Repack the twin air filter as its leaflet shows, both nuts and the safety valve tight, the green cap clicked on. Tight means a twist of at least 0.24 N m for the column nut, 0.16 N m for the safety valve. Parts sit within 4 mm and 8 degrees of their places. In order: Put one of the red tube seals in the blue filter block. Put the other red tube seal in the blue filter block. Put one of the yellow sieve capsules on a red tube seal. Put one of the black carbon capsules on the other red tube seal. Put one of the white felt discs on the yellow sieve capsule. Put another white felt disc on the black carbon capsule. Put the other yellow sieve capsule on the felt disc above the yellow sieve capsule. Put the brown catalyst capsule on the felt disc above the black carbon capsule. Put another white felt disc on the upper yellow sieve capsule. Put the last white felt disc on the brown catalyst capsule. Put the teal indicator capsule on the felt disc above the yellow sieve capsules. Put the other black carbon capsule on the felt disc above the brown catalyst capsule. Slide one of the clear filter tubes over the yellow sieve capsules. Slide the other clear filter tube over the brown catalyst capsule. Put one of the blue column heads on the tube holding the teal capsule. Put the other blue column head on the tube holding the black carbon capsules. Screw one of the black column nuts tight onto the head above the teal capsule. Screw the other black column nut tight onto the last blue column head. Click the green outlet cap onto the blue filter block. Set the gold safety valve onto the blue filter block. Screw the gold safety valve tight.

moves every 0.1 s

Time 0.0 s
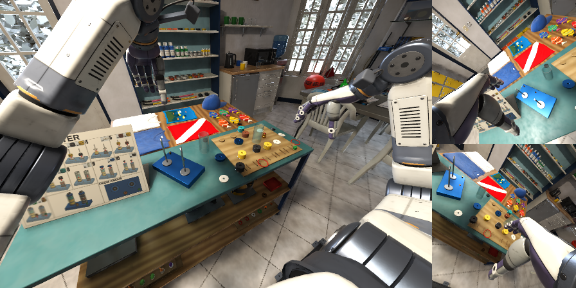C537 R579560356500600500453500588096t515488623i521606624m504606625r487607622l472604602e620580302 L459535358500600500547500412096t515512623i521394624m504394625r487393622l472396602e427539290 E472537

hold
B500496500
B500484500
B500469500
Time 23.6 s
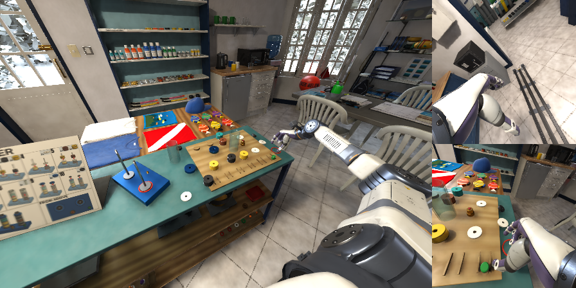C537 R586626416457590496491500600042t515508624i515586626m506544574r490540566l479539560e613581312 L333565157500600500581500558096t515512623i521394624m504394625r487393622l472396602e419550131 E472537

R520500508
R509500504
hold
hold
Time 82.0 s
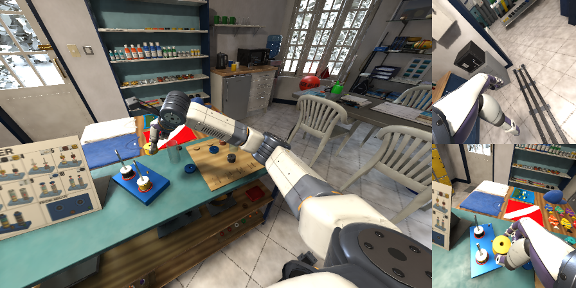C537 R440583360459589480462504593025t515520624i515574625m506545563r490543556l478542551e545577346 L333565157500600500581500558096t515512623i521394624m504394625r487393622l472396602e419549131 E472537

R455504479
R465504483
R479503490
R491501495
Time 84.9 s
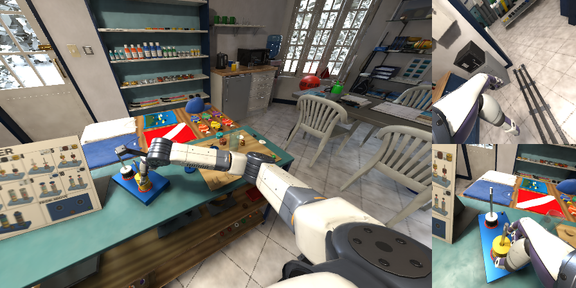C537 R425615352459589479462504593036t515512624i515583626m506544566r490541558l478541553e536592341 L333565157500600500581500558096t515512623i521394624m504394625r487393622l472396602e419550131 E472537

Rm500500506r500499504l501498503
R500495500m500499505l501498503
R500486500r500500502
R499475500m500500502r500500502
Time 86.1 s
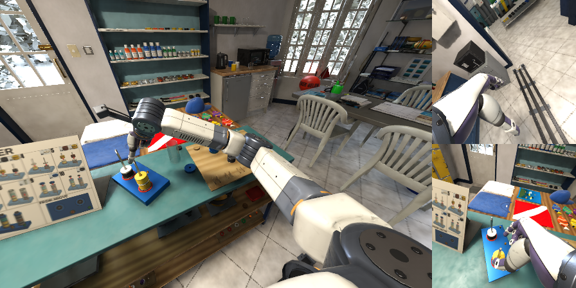C537 R425585351459589479462504593037t515510624i515583626m506543574r490540566l478539560e530577345 L333565157500600500581500558096t515512623i521394624m504394625r487393622l472396602e419549131 E472537

R500500500
R500500500
B500500501
B500496507
B500489520
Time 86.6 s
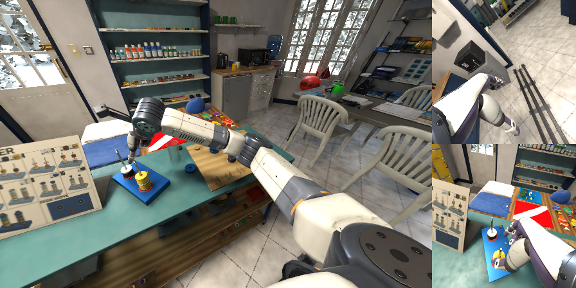C537 R425585352459589479462504593037t515510624i515583626m506543574r490540566l478539560e530577345 L333565157500600500581500558096t515512623i521394624m504394625r487393622l472396602e420549130 E472537

B500481534
B500474547
B498468557
B496463566
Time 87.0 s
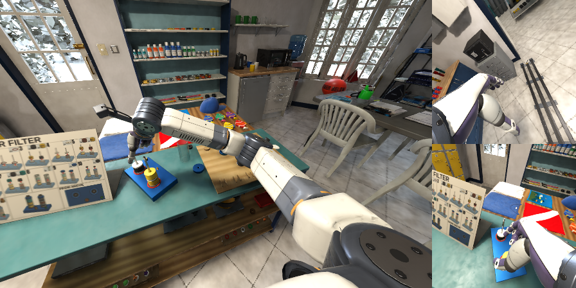C537 R425585351459589479462504593037t515510624i515583626m506543574r490540566l478539560e531577344 L334565157501600500581500558096t515512623i521394624m504394625r487393622l472396602e419549130 E472537

B495460571
B492460572
B489460572
B488463569
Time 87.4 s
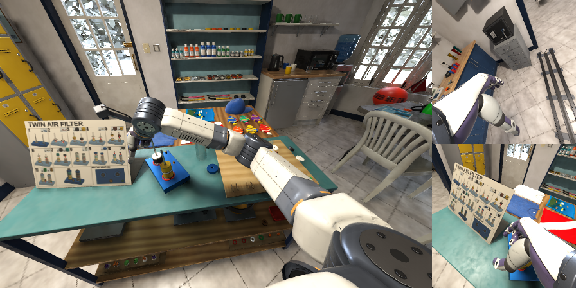C537 R425585352459589479462504593037t515510624i515583626m506543574r490540566l478539560e530577344 L333565157500600500582500558096t515512623i521394624m504394625r487393622l472396602e419550130 E472537

B488467563
B489473554
B489479543
B492486530
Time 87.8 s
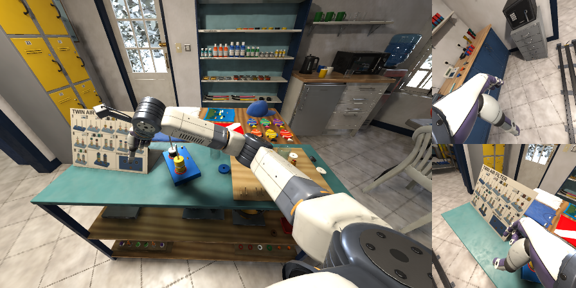C537 R425585351459589479462504593037t515510624i515583626m506543574r490540566l478539560e530577344 L333565156500600500582500558096t515512623i521394624m504394625r487393622l472396602e418550130 E472537

B496493516
hold
hold
hold
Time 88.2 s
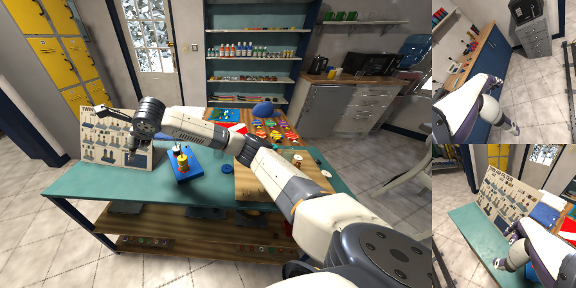C537 R425585352459589479462504593037t515510624i515583626m506543574r490540566l478539560e530577345 L333565157500600500582500558096t515512623i521394624m504394625r487393622l472396602e419550131 E472537

hold
hold
hold
hold
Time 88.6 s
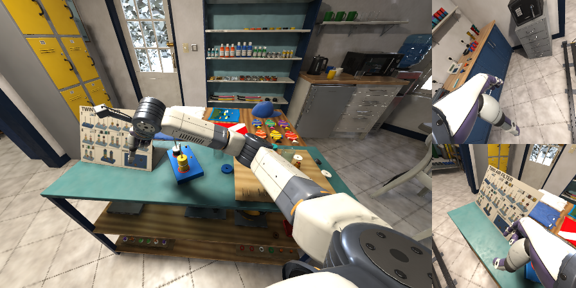C537 R425585352458589479462504593037t515510624i515583626m506543574r490540566l478539560e530577345 L333565157500600500581500558096t515512623i521394624m504394625r487393622l472396602e419549131 E472537

hold
R500502500 L500502500
R500507500e500507500 L500507500e500507500
R500515500e500516500 L500515500e500516500
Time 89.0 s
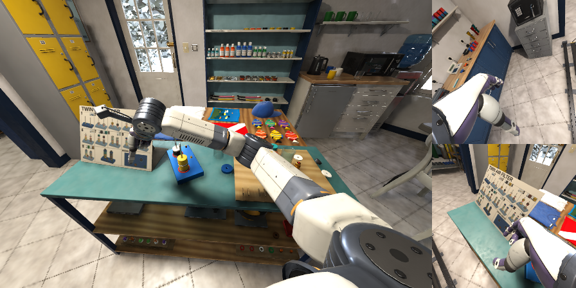C537 R425586352458589479462504593037t515510624i515583626m506543574r490540566l478539560e530577345 L333565157500600500581500558096t515512623i521394624m504394625r487393622l472396602e419550131 E472537

R500523500e500523500 L500523500e500522500
R500528500e501526500 L500528500e501525499
R500529500e501526500 L500529500e501525499
R500525500e500524500 L500525500e500524500
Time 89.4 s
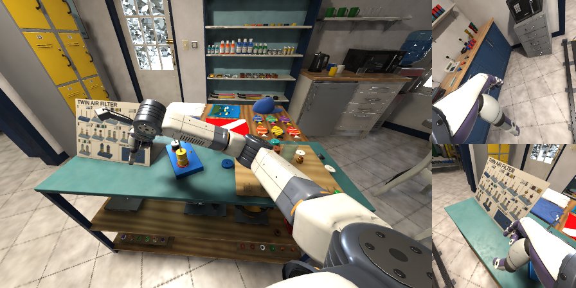C537 R425587352459589479462504593037t515510624i515583626m506543574r490540566l478539560e531578344 L334567157501600500581500558096t515512623i521394624m504394625r487393622l472396602e419550130 E472537

R500522500e500523500 L500522500e500523500
R500522500e500523500 L500522500e500523500
R500522500e500523500 L500522500e500523500
R500520500e499521500 L500520500e499522501
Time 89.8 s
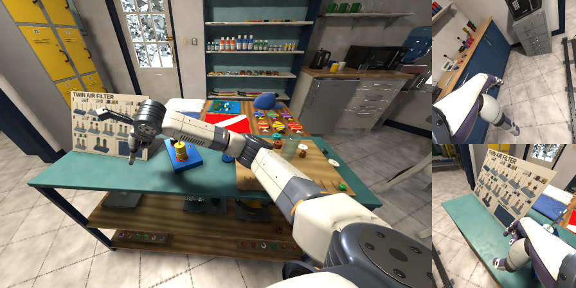C537 R425587352458589479462504593037t515510624i515583626m506543574r490540566l478539560e531578344 L333566157500600500581500558096t515512623i521394624m504394625r487393622l472396602e419550130 E472537

R500513500e499516501 L500513500e498518501
hold
hold
L500500500
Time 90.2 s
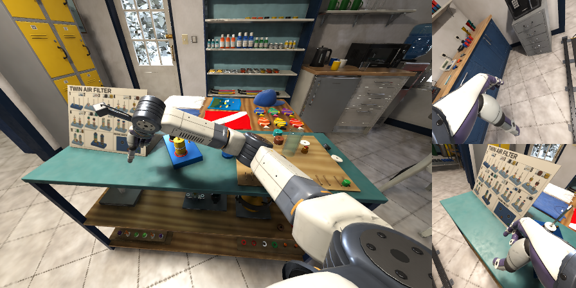C537 R425584352458589479462504593037t515510624i515583626m506543574r490540566l478539560e530576345 L334564157500600500581500558096t515512623i521394624m504394625r487393622l472396602e419549131 E472537

hold
hold
hold
E489505
E467516
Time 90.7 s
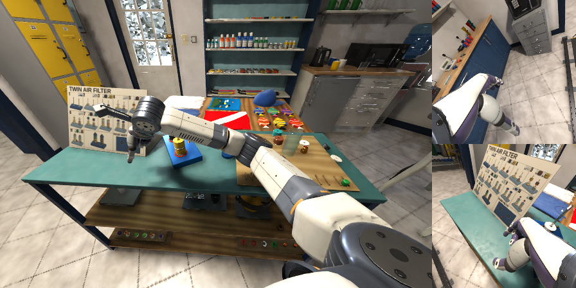C537 R425585351459589479462504592037t515510624i515583626m506543574r490540566l478539560e530576345 L334564156500600500581500558096t515512623i521394624m504394625r487393622l472396602e419549131 E472537

E445527
E441529
E457521
hold
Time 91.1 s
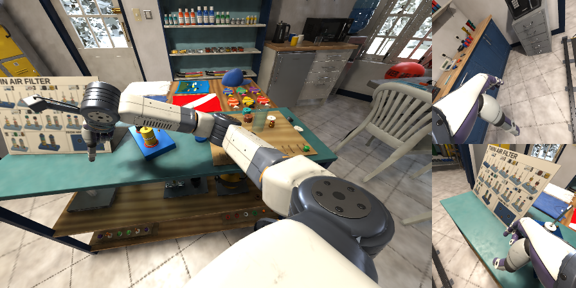C543 R400583332464589470442504582037t515510624i515583626m506543574r490540566l478539560e504574349 L355562121500600500566500575096t515512623i521394624m504394625r487393622l472396602e444547116 E459543

hold
hold
hold
hold
hold
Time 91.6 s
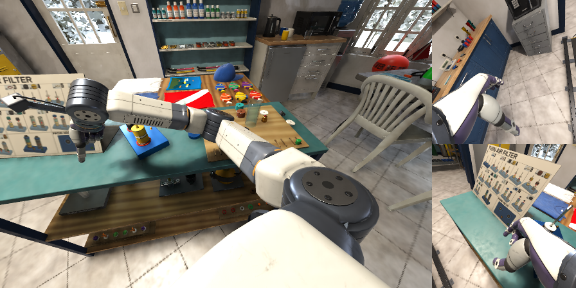C544 R397583329465589469440504580037t515510624i515583626m506543574r490540566l478539560e500574350 L358562117500600500564500577096t515512623i521394624m504394625r487393622l472396602e448547114 E457544

R502489501
R505477503
R513468508501498500500
R523467514501496499500
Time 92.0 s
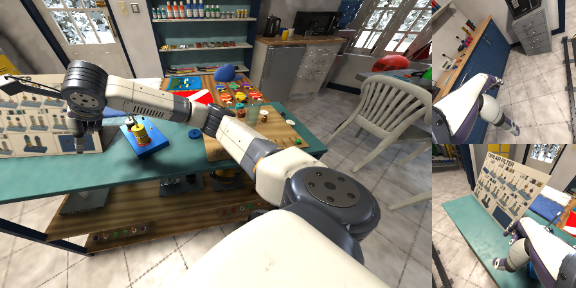C544 R401573331466589469438504579037t515511624i515583626m506543574r490540566l478539560e501570351 L359562117501600500564500577096t515512623i521394624m504394625r487393622l472396602e448547114 E457544

R534473521502494499500
R543480527502493499500
R548489530502493499500e546498515
R549494530501494499500e550499513
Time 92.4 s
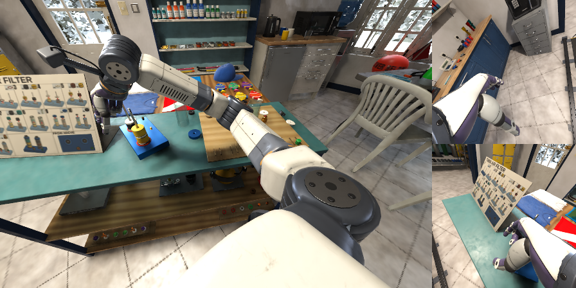C544 R418566342470590469432502573037t515511624i515583626m506543574r490540566l478539560e515568356 L358562117500600500564500577096t515512623i521394624m504394625r487393622l472396602e448547114 E457544

R549497530501495499500e549503509
R549498530501496499500e549504506
R549499530501495499500
R549499530501495499500
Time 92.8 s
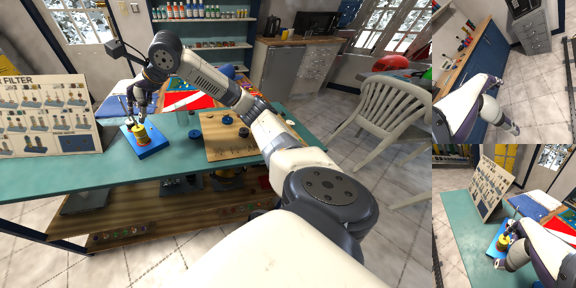C544 R438565355473591468427502568037t515511624i515583626m506543574r490540566l478539560e536569359 L358563117500600500564500577096t515512623i521394624m504394625r487393622l472396602e448547114 E457544

R549500530501495499500
R549500530501494499500
R548500530502494499500
R548500531502495499500
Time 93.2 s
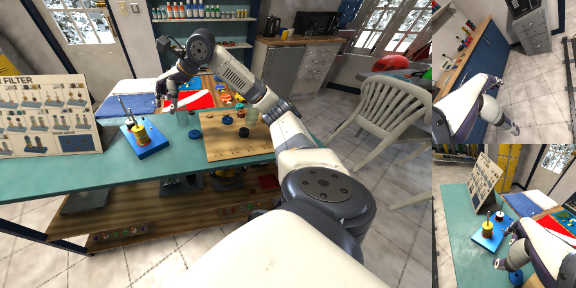C544 R459565367476592469422501562037t515511624i515583626m506543574r490540566l478539560e554569358 L358563117500600500564500577096t515512623i521394624m504394625r487393622l472396602e448547114 E457544

R548500530502495499500
R549500530501494499500
R549500530501494499500
R549500531501495499500
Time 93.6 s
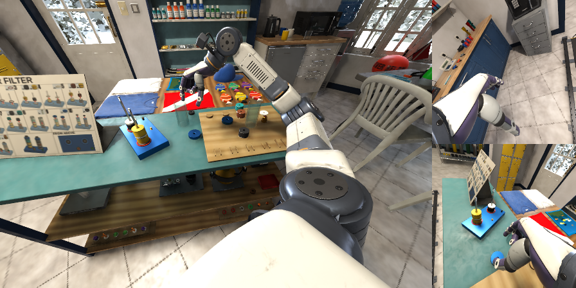C544 R476565378479593469418500557037t515511624i515583626m506543574r490540566l478539560e569568354 L358563117500600500564500577096t515512623i521394624m504394625r487393622l472396602e448547114 E457544

R549500530502495499500e529490488
R549500529502494499500
R549500530502494499500
R548500530502495499500
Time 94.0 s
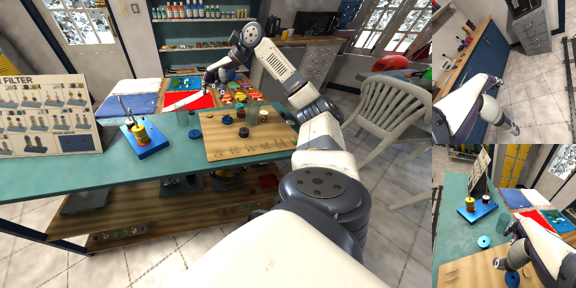C544 R499565392482594470413500549037t515511624i515583626m506543574r490540566l478539560e579564349 L358563117500600500564500577096t515512623i521394624m504394625r487393622l472396602e448547114 E457544

R548501530501495499500
R549500530501495499500
R550501531502495499500
R549503530502495499500
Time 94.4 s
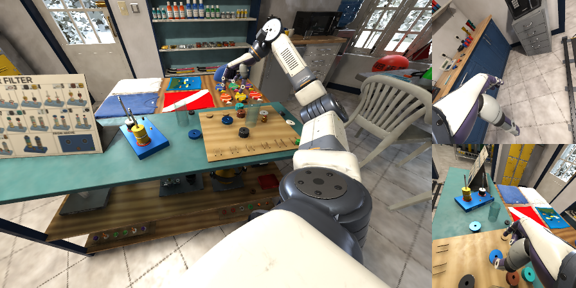C544 R519566404485594470410499543037t515511624i515583626m506543574r490540566l478539560e581563348 L358563117500600500564500577096t515512623i521394624m504394625r487393622l472396602e448547114 E457544

R548506529502495499500
R546511529502495498500
R537524524502493498500
R525539518502492498500
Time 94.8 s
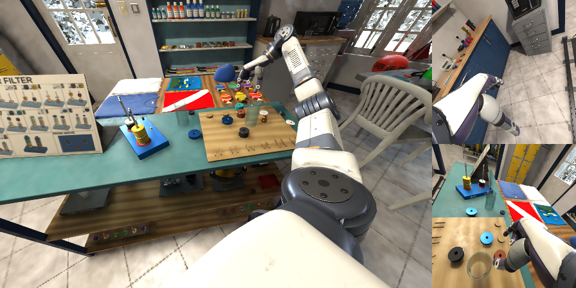C544 R537573415488595471406499535037t515511624i515583626m506543574r490540566l478539560e577561351 L358563117500600500564500577096t515512623i521394624m504394625r487393622l472396602e448547114 E457544

R511550512
R501551508501498499500
R498542505e505510497
R497529504
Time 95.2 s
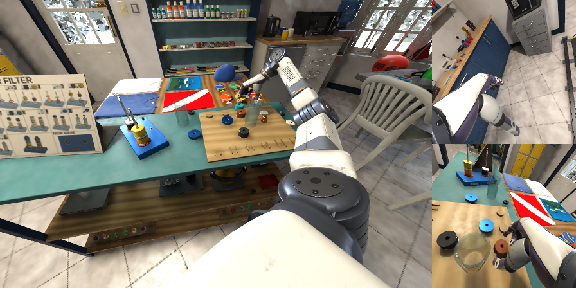C544 R538591418490595472405500532037t515511624i515583626m506543574r490540566l478539560e578567350 L358563117500600500564500577096t515512623i521394624m504394625r487393622l472396602e448547114 E457544

R498515502
hold
hold
hold
hold
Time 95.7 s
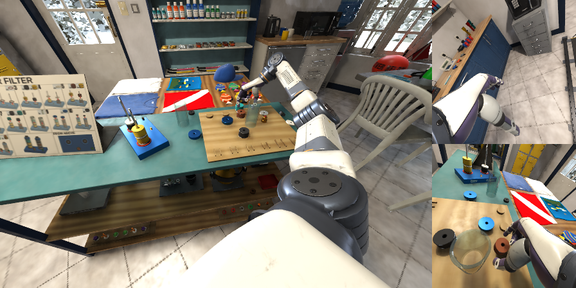C544 R537594418490596472405500532037t515511624i515583626m506543574r490540566l478539560e578567350 L358563117500600500564500577096t515512623i521394624m504394625r487393622l472396602e448547114 E457544

R494509505
R489517510
R489521510
R493518507
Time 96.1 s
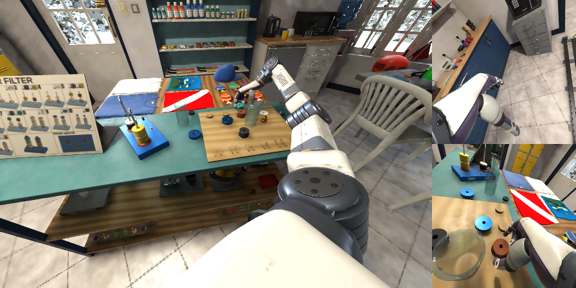C544 R535598421490596472405500532037t515511624i515583626m506543574r490540566l478539560e573569352 L359563117500600500564500577096t515512623i521394624m504394625r487393622l472396602e448547114 E457544

R497516503
R499514501
R500509500
hold
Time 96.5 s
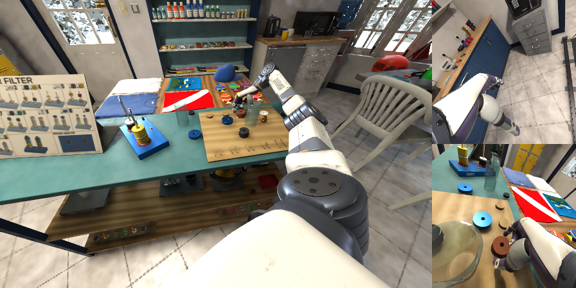C544 R533605422490596472405500532037t515511624i515583626m506543574r490540566l478539560e572571352 L358563117500600500564500577096t515512623i521394624m504394625r487393622l472396602e448547114 E457544

hold
hold
Rt500512500i500489500
hold
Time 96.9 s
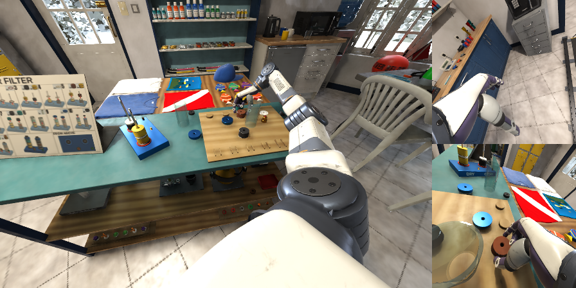C544 R533605422490596472405500532028t515516624i515577626m506543574r490540566l478539560e573571352 L358563117500600500564500577096t515512623i521394624m504394625r487393622l472396602e448547114 E457544

Rt500511500i500489500
Rt501502499i501496499
Rt501507499i502490498m500500497r500501498l501500498
Rt501513497i502485496r500500497
Ri501487497m500500497r500500497l501501497
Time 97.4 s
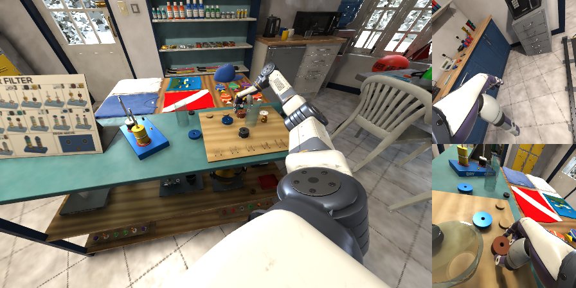C544 R533605422490596472405500532025t515518624i515573625m506543572r490540564l479539559e573571352 L358563117500600500564500577096t515512623i521394624m504394625r487393622l472396602e448547114 E457544

Rt501516497i501486497m500500497r500500497
Rm500500497r500500497l501500498
Rm500500497r500500497l500500498
R498494500
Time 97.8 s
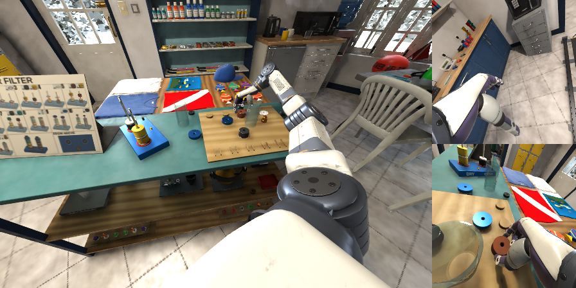C544 R533605422490596472405500532025t515518624i515573625m506543568r490540560l479540555e573571352 L358563117500600500564500577096t515512623i521394624m504394625r487393622l472396602e448547114 E457544

R495484499m500500497r500501497l500500498
R485475496
R472472492500502499500m500500497r500501498l500501498
R460473489500503499500
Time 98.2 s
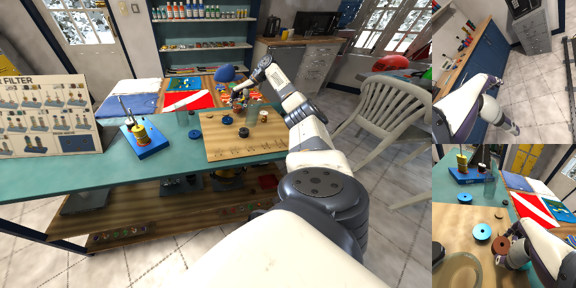C544 R525595420491596472406501534025t515518624i515573625m506544564r490541557l478541553e572570352 L358563117500600500564500577096t515512623i521394624m504394625r487393622l472396602e448547114 E457544

R453476487500504500500
R450478487500504500500m500501499r499501499l500501499e493499503
R450480487500504500500
R450480486500504500500
